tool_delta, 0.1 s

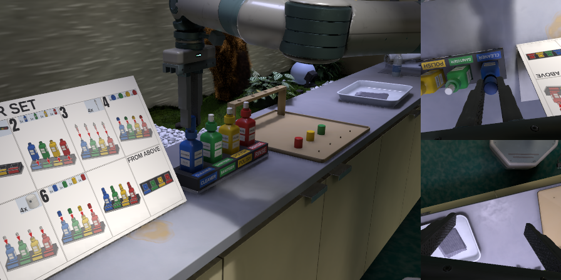R 665 149 1607, 0 100 0, -86 0 -52, 128. L -43 298 1015, 0 100 1, -61 1 -80, 23. Base. Camera 458, 0 32 95, 100 -1 0

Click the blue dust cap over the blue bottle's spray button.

R500500500500500500500 L500500505500500500477 B500500500
